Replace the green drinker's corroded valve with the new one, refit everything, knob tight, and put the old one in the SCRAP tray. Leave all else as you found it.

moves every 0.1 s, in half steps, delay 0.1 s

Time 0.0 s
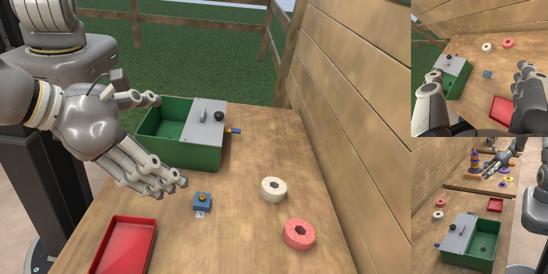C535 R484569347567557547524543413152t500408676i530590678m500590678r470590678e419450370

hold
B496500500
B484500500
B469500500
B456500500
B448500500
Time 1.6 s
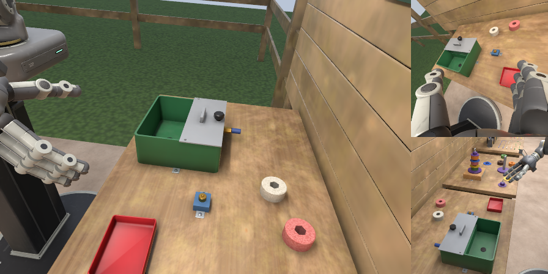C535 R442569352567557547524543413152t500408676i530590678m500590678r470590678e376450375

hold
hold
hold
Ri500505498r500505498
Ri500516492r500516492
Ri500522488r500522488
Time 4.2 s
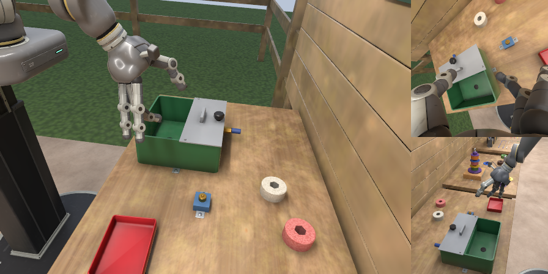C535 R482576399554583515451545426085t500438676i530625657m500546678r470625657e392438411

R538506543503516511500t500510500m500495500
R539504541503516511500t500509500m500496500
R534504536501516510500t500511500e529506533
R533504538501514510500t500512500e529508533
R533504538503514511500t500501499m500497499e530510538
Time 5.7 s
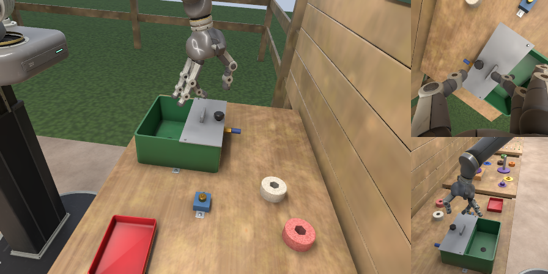C535 R513581435526597501410524463052t500461676i530619662m500536678r470619662e420452446

R507500507500502500500i500506494r500503497
Ri500507494r500503497
R499500499
Ri500503497r500505496
Ri500504497
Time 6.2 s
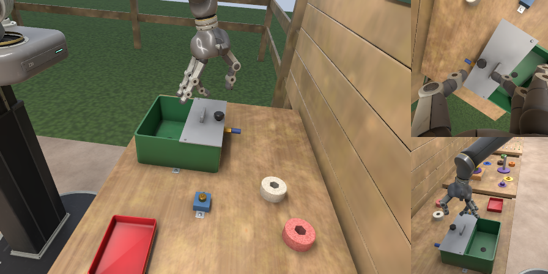C535 R515582437524597501409523466052t500461676i530621660m500536678r470616665e422454448

Ri500503497
Rr500505496
Rt500502500i500503497m500499500r500504496
R503510500500502506500t500503499m500497499
R510528502501504513500t500508498i500500499m500488497r500500499
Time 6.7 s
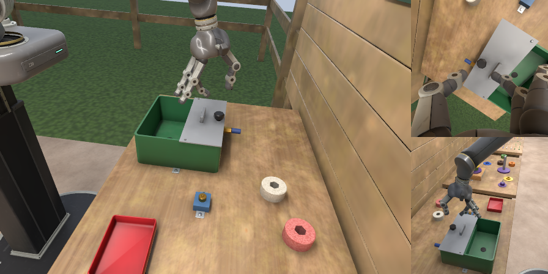C535 R515582437524597501409523466052t500461676i530622660m500536678r470622660e422454448

R517544503501506521500t500503499i500503497m500496499r500503497
R518556505501508527500t500508498i500501499m500489498r500502499
R517556503501508524500t500499501i500505496m500504502r500505496
R513552502501506518500i500505495m500503502r500506495
R506544500501502510500t500499501i500505496
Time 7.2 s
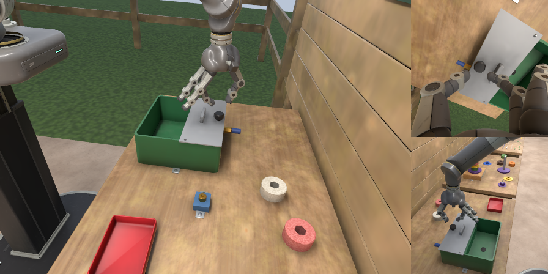C535 R518594438505600500404505471035t500468675i530619662m500527676r470621661e435468451

R501538499500500503500t500500501i500504496m500500501
R500530500500500500500t500504500m500495500
R499524501t500505500
R500514500t500505500m500494500
Rt500505500m500495500
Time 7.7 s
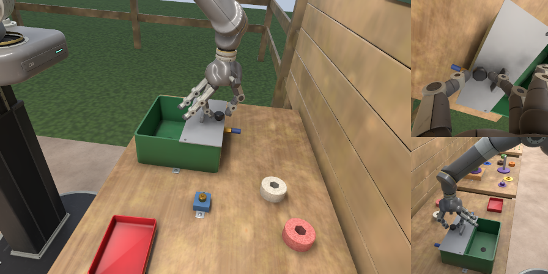C535 R519604438500600500404500472036t500468676i530620661m500528678r470624658e441476452

Rt500505500m500499500
R501500501t500501500m500496499r500501499
Rt500507498i500502498m500487496r500498501
Rt500512496i500498502m500478492r500494505
Rt500512495i500494505m500477491r500492507
